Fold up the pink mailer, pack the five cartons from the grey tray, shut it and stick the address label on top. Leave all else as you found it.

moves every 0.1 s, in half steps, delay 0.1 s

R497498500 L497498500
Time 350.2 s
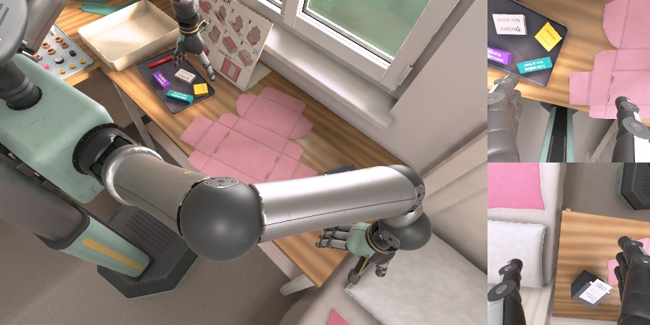C560 R566661284501600500417501556126t500425645i523574647m500574647r477574647e490573277 L457665445499600500582501443126t500576645i523426647m500426647r477426647e385586451

B498497498
B492489494
B484479488
L500496489 B477470482
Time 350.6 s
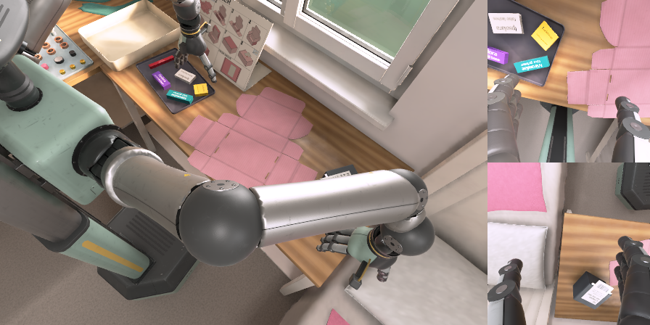C560 R566660279501600499418501557126t500425645i523574647m500574647r477574647e491573275 L460665442499600500582500442126t500576645i523426647m500426647r477426647e387586449

B470462477
B465455474
B462451471
B461450470
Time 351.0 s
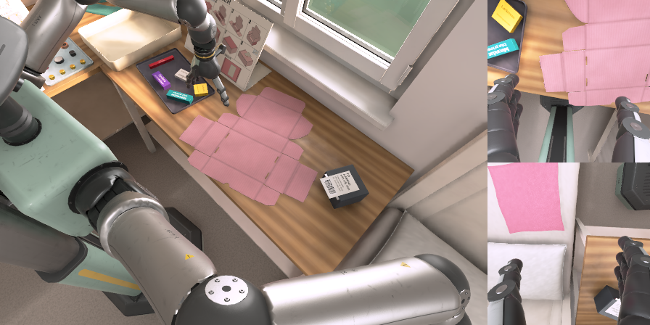C560 R568661249501600500422501562126t500425645i523574647m500574647r477574647e492573248 L471665417499600500578501437126t500576645i523426647m500426647r477426647e400586429

B461451471
B464455473
B468459475
B475467480
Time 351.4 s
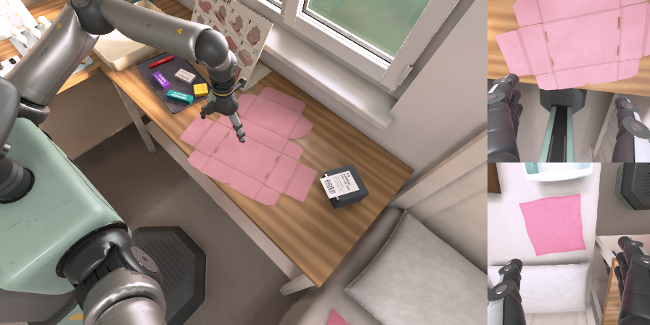C560 R567661202500600500428500570126t500425645i523574647m500574647r477574647e491573213 L486665379499600500572501430126t500576645i523426647m500426647r477426647e415586401

B482476486
B490486492
hold
hold
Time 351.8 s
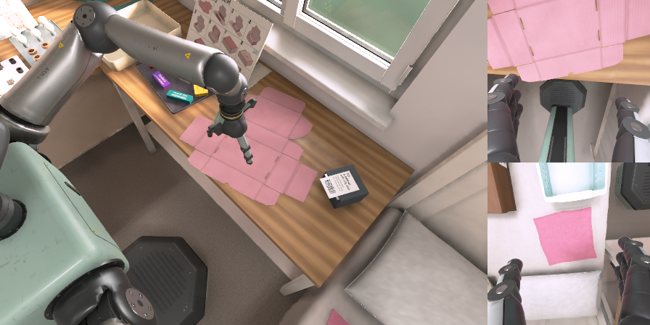C560 R565661185501600500431500572126t500425645i523574647m500574647r477574647e489573195 L491665364499600501569501428126t500576645i523426647m500426647r477426647e422586386

hold
hold
R497502492
hold
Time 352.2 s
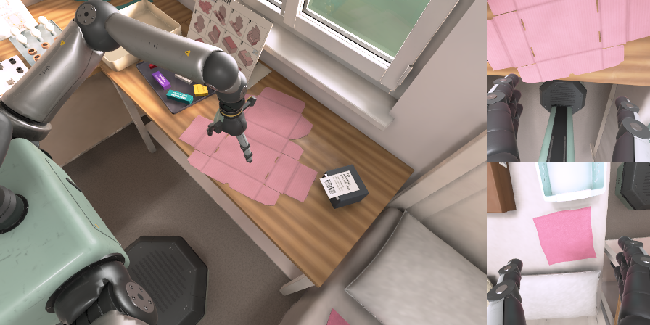C560 R565660186501600500431501572126t500425645i523574647m500574647r477574647e490573195 L491665366499600500569501428126t500576645i523426647m500426647r477426647e422586386

hold
hold
hold
hold
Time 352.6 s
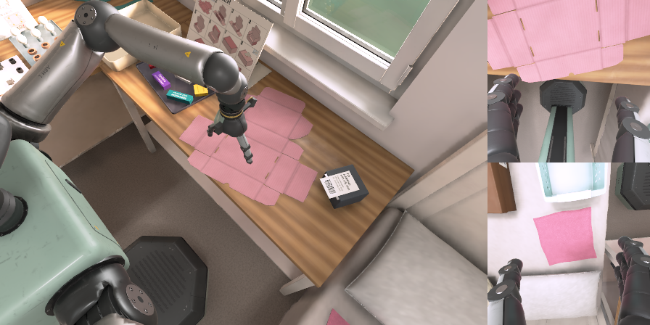C560 R565661186501600500431501572126t500425645i523574647m500574647r477574647e489573195 L491665365499600500569501428126t500576645i523426647m500426647r477426647e422586386

R496496499 L497496497
R496488499e506492503 L497486497e504490496
R497474500e506478503 L497474500e504476496
R497458500e506464503 L496460502e503464497
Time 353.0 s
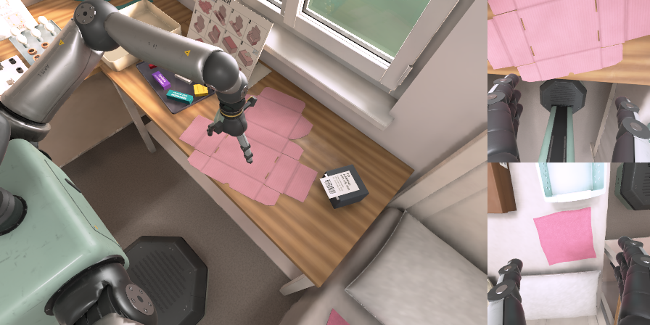C560 R565659185500600500431500572126t500425645i523574647m500574647r477574647e489572195 L491663365499600500569501428126t500576645i523426647m500426647r477426647e422585386

R496448502e506458506 L496450502e503456494
R497448500e506458506 L497450500e503456494
R497452500e507460504 L497454500e506458494
R497458500e506460503 L497456500e504460496
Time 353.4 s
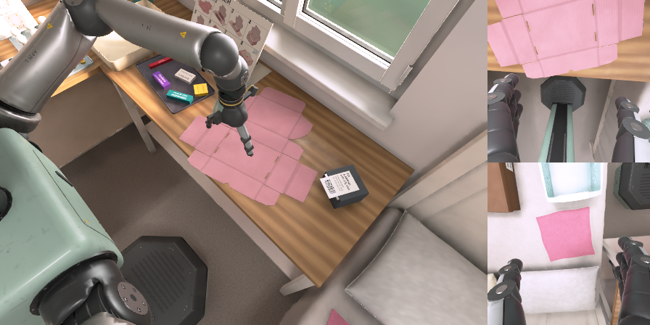C560 R565649185501600500431501572126t500425645i523574647m500574647r477574647e489563195 L491653365499600500569501428126t500576645i523426647m500426647r477426647e422576386

R497460500e506462503 L497458500e504460496
R496460499e506464503 L497460500e503462497
R496460502e506464500 L497460500e504464498
R496458502e506462500 L496458499e506462497
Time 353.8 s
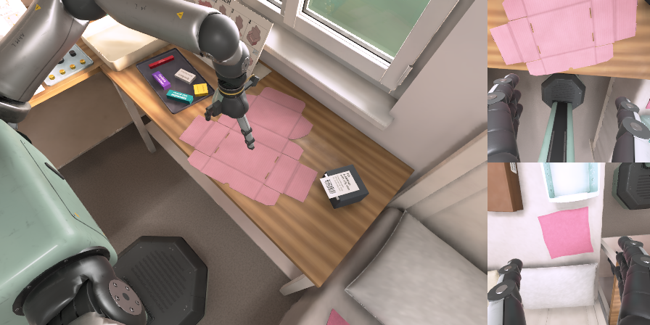C560 R565640185501600500431501572126t500425645i523574647m500574647r477574647e489554196 L491644365499600500569501428126t500576645i523426647m500426647r477426647e422567386

R497454500e506460503 L496456499e504458496
R496456499e506460503 L497458500e504460496
R496466499e507466498 L496468502e504466498
R497480500e507478498 L496480502e506478500
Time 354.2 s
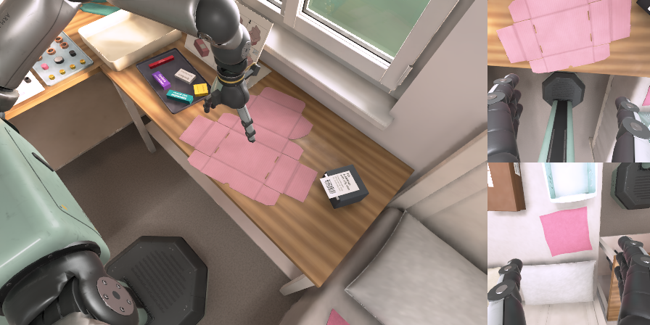C560 R565632185500600500431501572126t500425645i523574647m500574647r477574647e489545195 L491636365499600500569501428126t500576645i523426647m500426647r477426647e422558386

L496494499e504494498
hold
L497498500
hold
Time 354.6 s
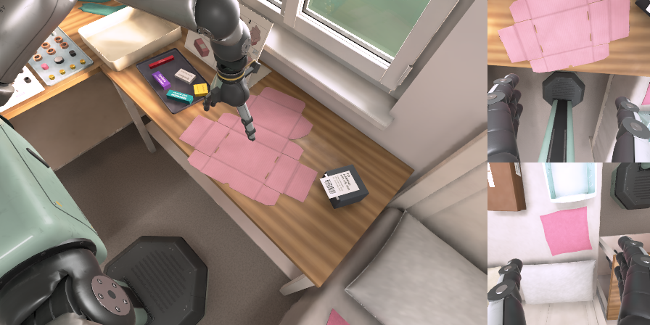C560 R565630185500600500431500572126t500425645i523574647m500574647r477574647e490542195 L491634365499600500569501428126t500576645i523426647m500426647r477426647e422556386

hold
hold
R496502502
R497512500503500500500
R497522500506498500500
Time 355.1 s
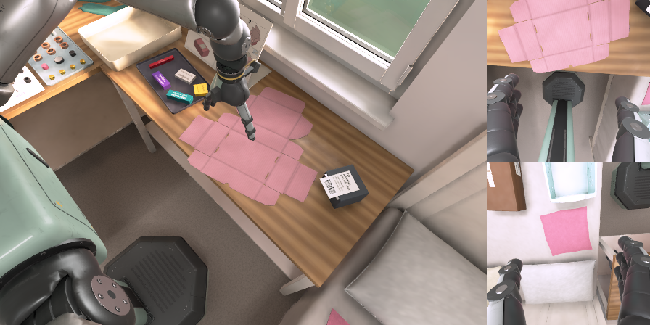C560 R565631186501600500431500572126t500425645i523574647m500574647r477574647e489542195 L491634365499600500569501428126t500576645i523426647m500426647r477426647e422556386

R497532500507498501500e511528483
R496544504507498501500e514538477
R496554507508498500500e515546476
R496564513510496501500e516552477
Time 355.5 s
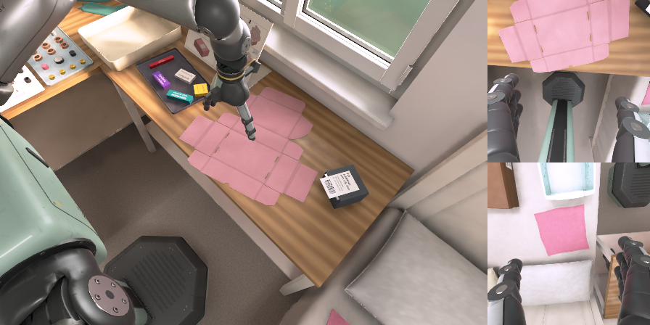C560 R565639186500600505430496571126t500425645i523574647m500574647r477574647e491548191 L491634365499600500569501428126t500576645i523426647m500426647r477426647e422555386

R499572521511494503500e522560477
R499580530513494501500e524564478
R501586542514492503500e524574481
R501592557516488501500e531586485
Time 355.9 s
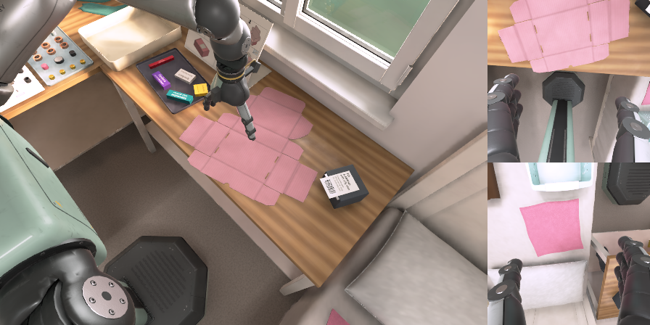C560 R565656191497599514427488567126t500425645i523574647m500574647r477574647e494559185 L491634365499600500569501428126t500576645i523426647m500426647r477426647e422555386

R504594571516486501500e534586494
R505596588516484501500e538590503
R505594605516482501500e543590516
R507586620516480498500e542590523
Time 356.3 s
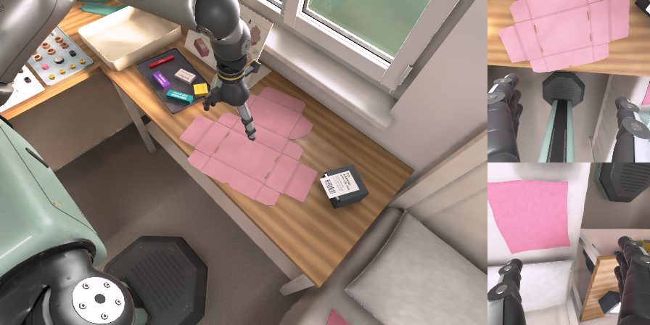C560 R567677208493596526420479557126t500425645i523574647m500574647r477574647e501578184 L491634365499600500569501428126t500576645i523426647m500426647r477426647e422555386

R506578636516476498500
R507566651515472495500
R506558661514472494500e552580561
R506544675513470493500e551570577
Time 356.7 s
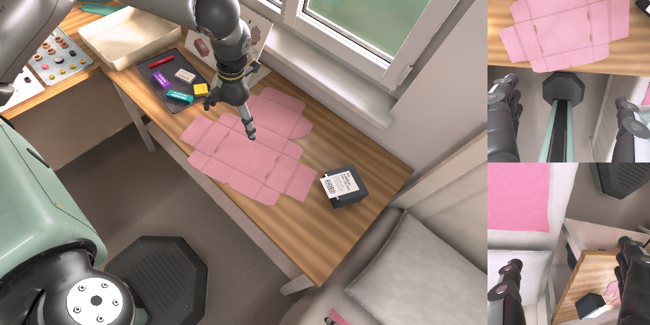C560 R569694239489593535411475538126t500425645i523574647m500574647r477574647e510596191 L491634365499600500569501428126t500576645i523426647m500426647r477426647e422556386

R504526687513466490500e556556589
R500512691510466487500
R495500690508468486500
R488492688507474487500e539530610
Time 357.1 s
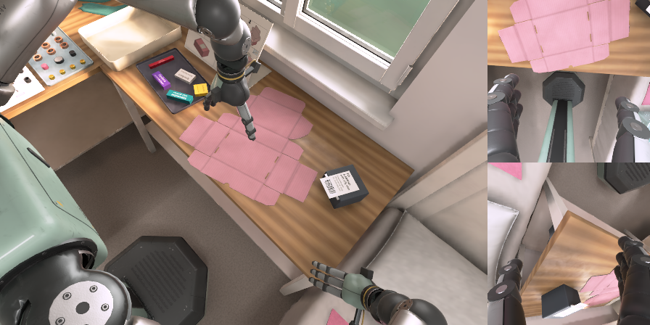C560 R570700274486591539404478516126t500425645i523574647m500574647r477574647e521609208 L491634365499600500569501428126t500576645i523426647m500426647r477426647e422556386

R483490683505486491500e535512611
R475490673504498496500e528510610
R470492668504508498500e519510607
R464492659503514500500e512506606
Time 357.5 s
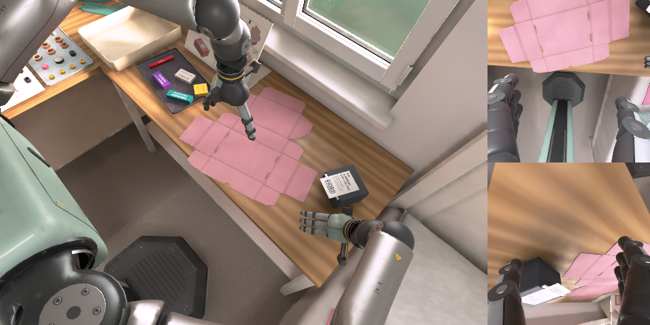C560 R566699319487590541401484504126t500425645i523574647m500574647r477574647e528613232 L491634365499600500569501428126t500576645i523426647m500426647r477426647e422556386

R461488645501516501500e506500603
R458482637503516500500e501498595
R457474652510508498500e498494603
R460472634507508498500e493488593
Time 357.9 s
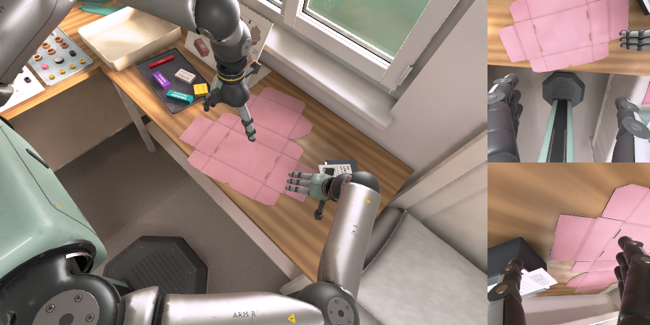C560 R559697344491590543403482517126t500425645i523574647m500574647r477574647e530614252 L491634364499600501569501428126t500576645i523426647m500426647r477426647e422555386

R460468622507506496500e490486585
R460478594503506497500e486488570
R462476577504506498500e486488558
R465476566504506498500e486488553
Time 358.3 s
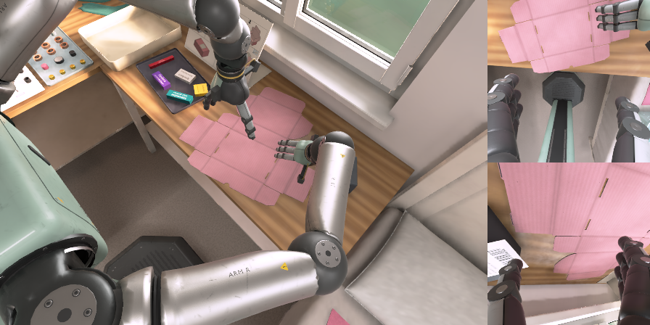C560 R550692373495588547404483523126t500425645i523574647m500574647r477574647e528611270 L491634366499600500569501428126t500576645i523426647m500426647r477426647e422555386

R469480553504506498500e488490547
R474484544504506498500e489492537
R479488533
R485492522501502499500
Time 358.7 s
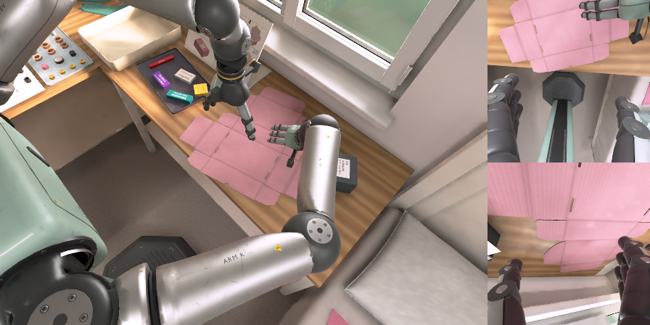C560 R544688384498587549405483527126t500425645i523574647m500574647r477574647e526608278 L491634365499600500569501428126t500576645i523426647m500426647r477426647e422555386

R492494509
hold
hold
hold
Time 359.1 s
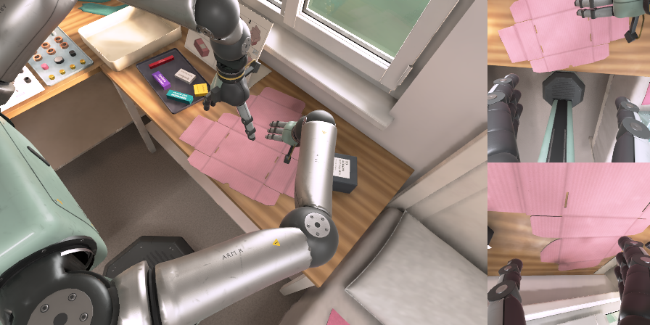C560 R543688386499587550405483527126t500425645i523574647m500574647r477574647e525608280 L491634365499600500569501428126t500576645i523426647m500426647r477426647e422555386

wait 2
R497496500
R496496499
hold
R496496499
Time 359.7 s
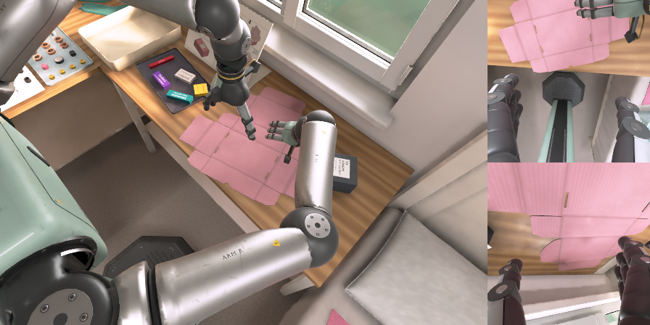C560 R543687386499587550405483527126t500425645i523574647m500574647r477574647e525608280 L491634365499600500569501428126t500576645i523426647m500426647r477426647e422555386

hold
hold
R496534499 L493520519496472499500e493504510
R496566499 L491542536492444500500e482504522
R496574499 L488552544489434500500e479508527
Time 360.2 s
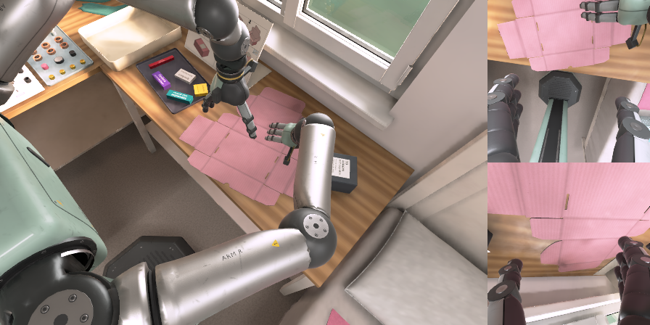C560 R543692386498587549405483527126t500425645i523574647m500574647r477574647e525609280 L491637367499600498579500438126t500576645i523426647m500426647r477426647e421555387

R499554501 L488552544490432499500e478510529
R496530499 L487552543490432499500e480526536
R496506499 L488548541490434499500
L488550541490434499500
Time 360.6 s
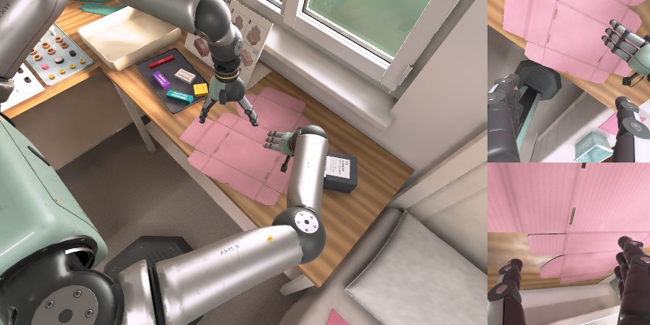C560 R543702386498587549405483527126t500425645i523574647m500574647r477574647e522615283 L489649377502600491599497484126t500576645i523426647m500426647r477426647e416558394

L488552541490432499500
L488550541492434500500
L488550541492434500500
L488550541490432499500
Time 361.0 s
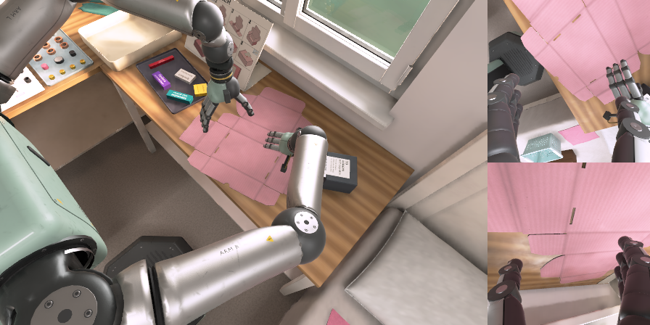C560 R543702386499587549405483527126t500425645i523574647m500574647r477574647e522615282 L488659385507599487596497528126t500576645i523426647m500426647r477426647e410569403

L488550541490432499500
L488550541490432499500
L490550540490434499500
L490550540490434499500
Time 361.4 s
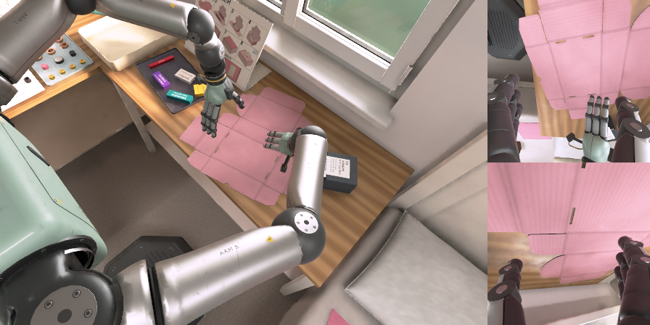C560 R543702386499587550405483527126t500425645i523574647m500574647r477574647e522615282 L485671395516598485565501576126t500576645i523426647m500426647r477426647e403581410

L488552538492434500500e478546515
L488550538492434500500e478540515
L488550538490432499500e478540512
L490550540490432499500e480546509
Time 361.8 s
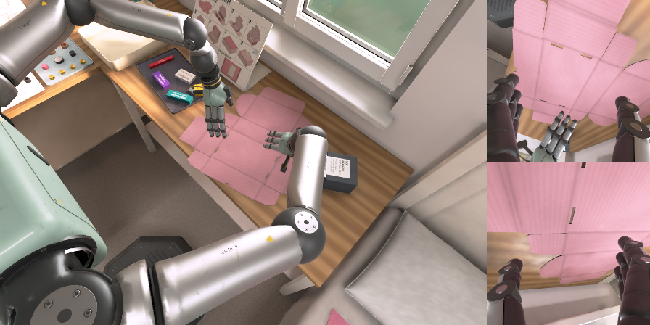C560 R543702386499587550405483527126t500425645i523574647m500574647r477574647e522615282 L484683404522597488521507598126t500576645i523426647m500426647r477426647e397591414

L491550538490434499500
L490552540490434499500
L489548537492436500500
L488548536492436500500
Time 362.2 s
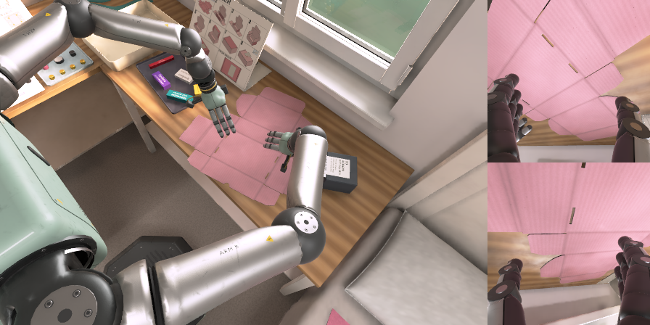C560 R543702386499587549405483527126t500425645i523574647m500574647r477574647e522615282 L482694413527596493472515595126t500576645i523426647m500426647r477426647e392600416

L492542531493442499500
L495524520496466499500
hold
L499498499
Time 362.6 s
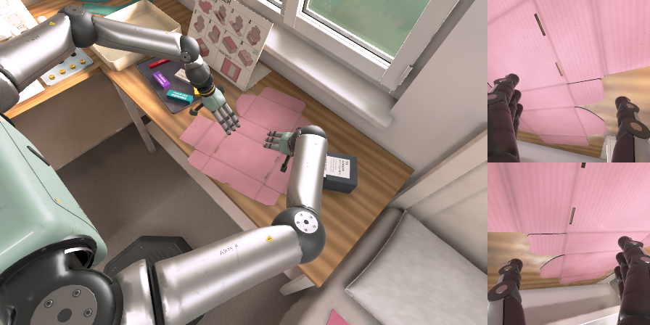C560 R543702386499587549405483527126t500425645i523574647m500574647r477574647e522615282 L481702419529596498442519579126t500576645i523426647m500426647r477426647e390608416

hold
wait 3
L498496496
hold
hold
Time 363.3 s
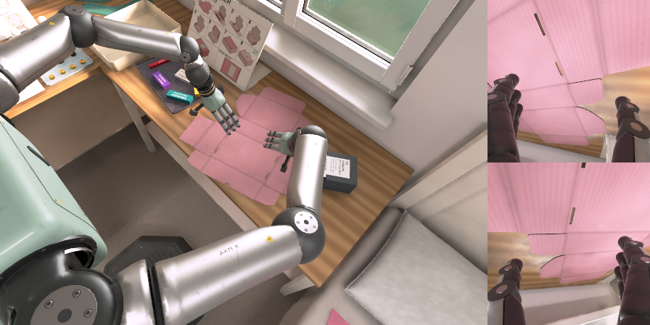C560 R543702386499587549405483527126t500425645i523574647m500574647r477574647e522615282 L481702418529596499442519580126t500576645i523426647m500426647r477426647e390608416

hold
R500518497 L499520499
R501538496 L497542497
R501546496 L498548496
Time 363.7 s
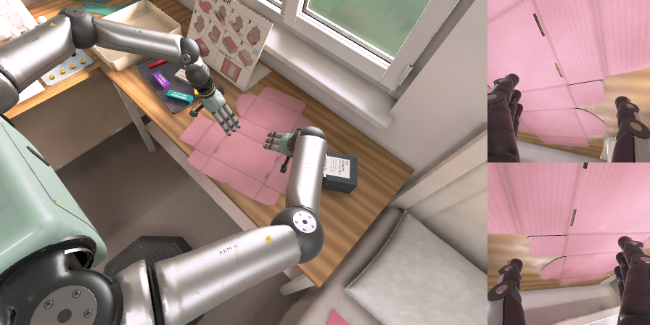C560 R543703386499587550405483527126t500425645i523574647m500574647r477574647e522616283 L481703418529596499442519580126t500576645i523426647m500426647r477426647e390608416

R501536499 L498538496
R500528497 L498530496
R500522494 L498524496
R498512496 L500512497
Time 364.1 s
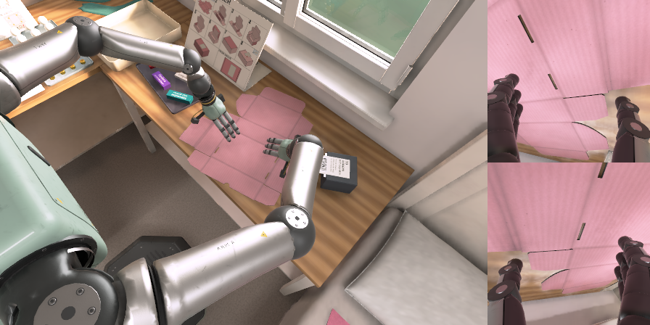C560 R544713386499587549405483527126t500425645i523574647m500574647r477574647e520620285 L481713418529596498442519579126t500576645i523426647m500426647r477426647e391614414

hold
hold
hold
R497498494 L497498497
R493498490499502501500 L494498494500502500500
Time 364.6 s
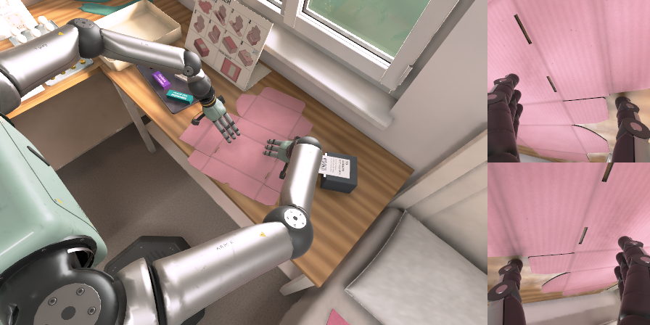C560 R544714386499587549405483527126t500425645i523574647m500574647r477574647e519622285 L481714418529596499442519580126t500576645i523426647m500426647r477426647e392615414

R487500482496502502500 L491500492500504500500
R481502471494502500500 L488500486500506500500
R472502460493502502500 L484502482500508500500
R462502447489502503500 L478500476500512500500
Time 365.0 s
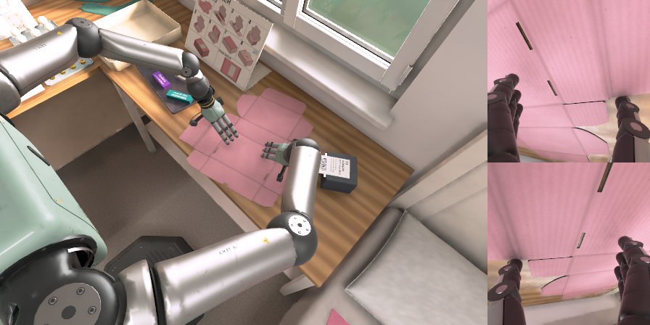C560 R542714383499588547406483529126t500424645i523574647m500574647r477574647e521621282 L480714416529596498445519581126t500576645i523426647m500426647r477426647e391615414

R455502437487502505500 L475500471500514500500
R449500429486504506500 L472500468500516500500
R446500426486504506500 L471500467500516500500
R445500428487504507500 L471500464500516500500
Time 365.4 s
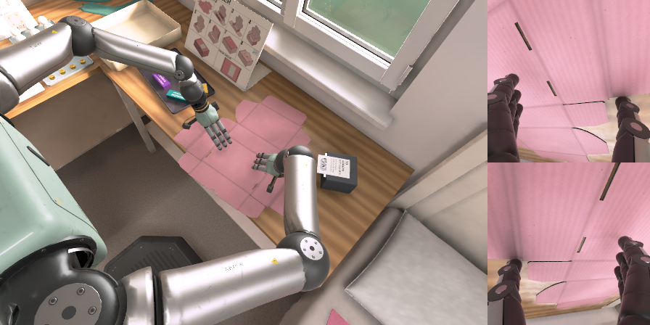C560 R531715368498592538407484533126t500424645i523574647m500574647r477574647e524621272 L474715409528596495455518587126t500576645i523426647m500426647r477426647e386614416

R446500432486502509500 L471500467500516500500
R452500440489502509500 L475500471499514499500
R459500453492502509500 L481500476499510499500
R471502464493502507500t500501501 L485500481499508501500
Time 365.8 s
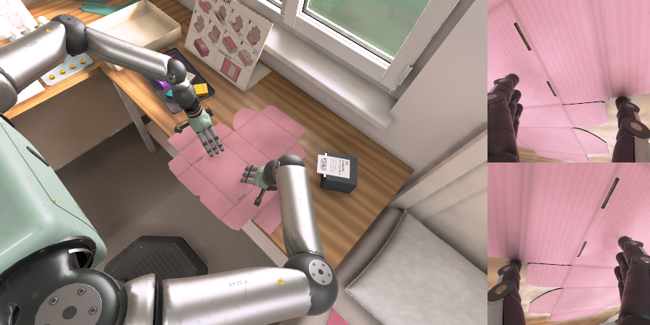C560 R520715354494595531408483536126t500423645i523574647m500574647r477574647e527621263 L468715403528596492465518592126t500576645i523426647m500426647r477426647e381614417

R481502476t500502501 L490500487t500499501
L497500494t500498501
R496502496 L499500499499500499500
Rt500503501
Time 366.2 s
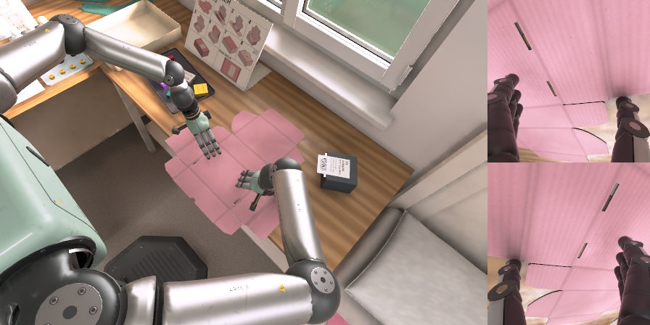C560 R517715350493596528409482537126t500423645i523574647m500574647r477574647e527621260 L467715401527596491467518593126t500577645i523426647m500426647r477426647e381614417

hold
Lt500497501
R494480500497502503500t500505501i500497500m500497500r500497500 L505494513493496496500t500495500i500504500m500504500r500504500
R487442499494506500500t500509501i500493500m500493500r500493500 L515482539483488492500t500492500i500507500m500507500r500507500
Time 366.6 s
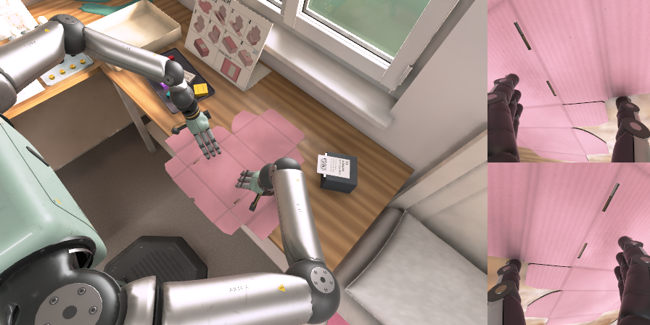C560 R517715350493596528409482537126t500423644i523574647m500574647r477574647e527621260 L467715401527596491467518593126t500577645i523426647m500426647r477426647e380614417

R462432491489514497500t500510500i500491500m500491500r500491500 L517476560473482488500t500490500i500509500m500509500r500509500
R426466473480524495500t500503501i500499500m500499500r500499500 L508480563467478485500t500490500i500510500m500510500r500510500
R400496462474530492500t500514503i500494502m500494502r500494502e490488565 L501488557467478485500t500491500i500510500m500510500r500510500
R393506458472530492500t500499499i500498499m500498499r500498499e485472591 L501492548470480485500t500492500i500511500m500511500r500511500
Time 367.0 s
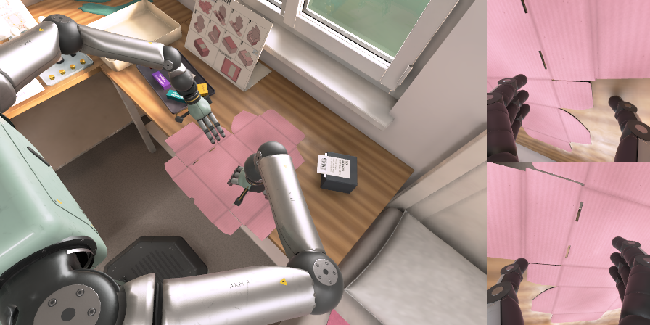C560 R506705346498598518414489550117t500432646i523567647m500567647r477567647e528617264 L470711413538590477457539581109t500565645i523438647m500438647r477438647e376615418

R399508458472528492500t500500498i500497499m500497499r500497499e478460604 L501492534480484489500t500493500i500511500m500511500r500511500
R410508461474526492500t500498498i500502499m500502499r500502499e471458602 L499496513t500494500i500511500m500511500r500511500
R423506465479524493500t500513501i500494501m500494501r500494501e468462591 L501498501499498499500t500494500i500511500m500511500r500511500
R440506470483520495500t500499500i500499500m500499500r500499500e468474574 Lt500493500i500511500m500511500r500511500
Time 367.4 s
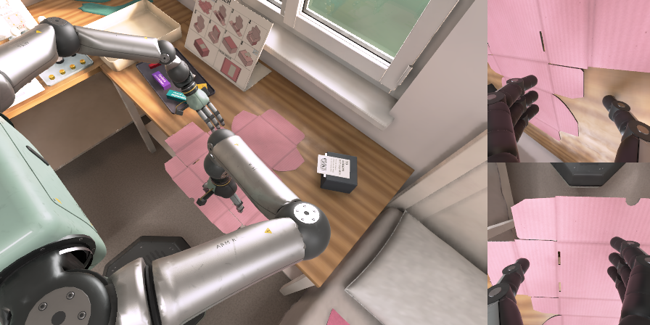C560 R487707338505600501424503565111t500435645i523563647m500563647r477563647e523610283 L470710419545584470453551572090t500557646i523450647m500450647r477450647e373617417

R460504478487514496500t500502500i500498500m500498500r500498500e476480551 L500498494500500500500t500491500i500505500m500505500r500505500
Rt500495498i500502499m500502499r500502499 Lt500490500i500505500m500505500r500505500
R496498496t500497499 L500498497t500490500i500504500m500504500r500504500
Lt500495500i500500499m500500499r500500499
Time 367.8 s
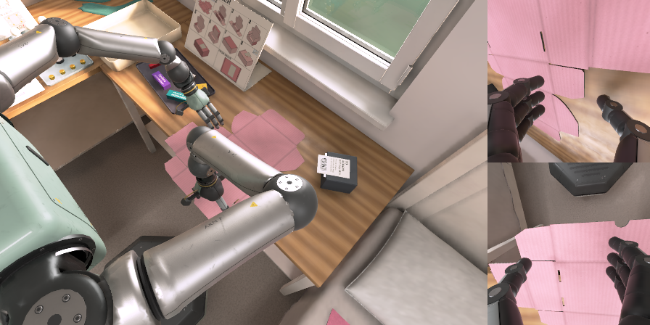C560 R478708334508599491432512572107t500437645i523562647m500562647r477562647e518605294 L471710419546584470453552572071t500548646i523459647m500459647r477459647e373617417

Ri500501500m500501500r500501500 L500498497t500494499i500505499m500505499r500505499
Lt500501499i500501500m500501500r500501500
Lt500498499
R500500497 Lt500496499i500501500m500501500r500501500
Lt500485498i500507499m500507499r500507499
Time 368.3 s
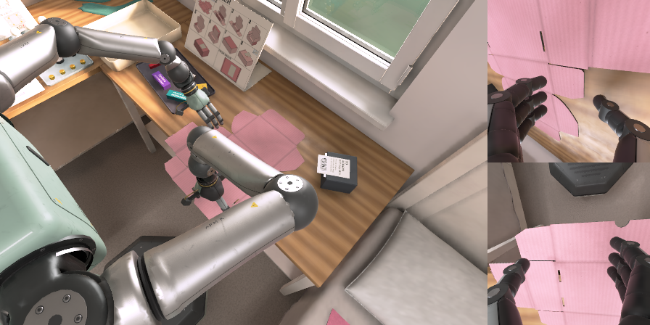C560 R478708334508599491432512572110t500435645i523563647m500563647r477563647e518606294 L471710419545584470453552572064t500543645i523462646m500462646r477462646e373617417

Lt500499500i500500501m500500501r500500501
Lt500501501i500498501m500498501r500498501
hold
R500502497
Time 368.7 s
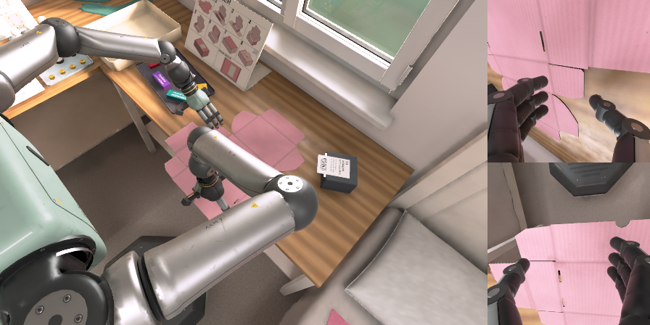C560 R479708334508599491432512572110t500435645i523563647m500563647r477563647e518606294 L471710419545584470453551572058t500539645i523463647m500463647r477463647e373617417

R498518496e496498507 L501500493
R496532496e490498516 L501500490500502500500
R496532496503502497500e492506511 L503500491
R496528496507502493500
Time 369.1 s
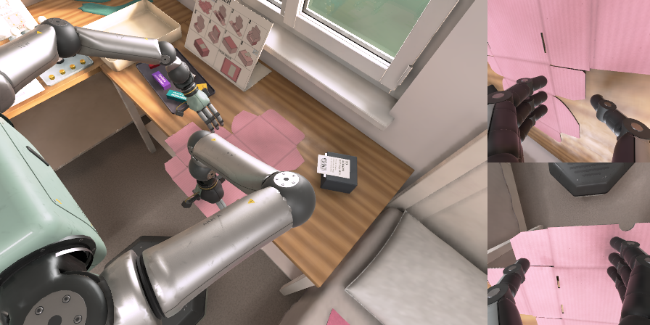C560 R478713334508599491432512572110t500435645i523563647m500563647r477563647e517605296 L471710418545584469454552572060t500540645i523462647m500462647r477462647e373617417

R496524493512500487500
R494520492519500480500 L497498497
R494520492521500478500
R493518493519498480500
